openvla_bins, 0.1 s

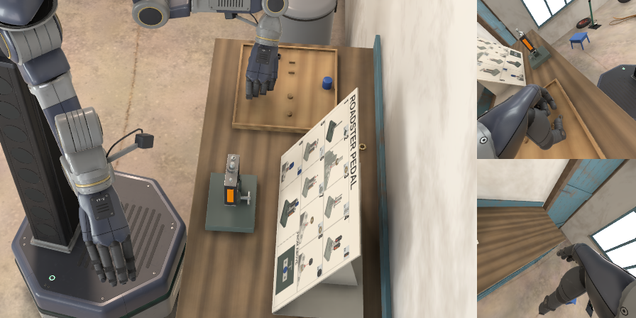R -211 159 1408, -1 61 79, 35 74 -57, 96, tips 15 -12 123, 21 106 124, 4 106 125, -13 107 122, -28 104 102. L 33 -174 2038, -11 59 80, 15 -78 60, 10, tips 18 -29 106, 18 -64 108, 6 -44 74, -10 -40 66, -21 -39 60. Base. Camera 1524, 1 -61 -79

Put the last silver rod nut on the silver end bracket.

128 128 128 128 128 128 255 128 128 128 128 128 128 128 128 128 128 128 128 128 128 128 128 130 130 128 131 132 27 128 128 128 128 128 128 128 128 128 128 128 128 128 128 128 128 128 128
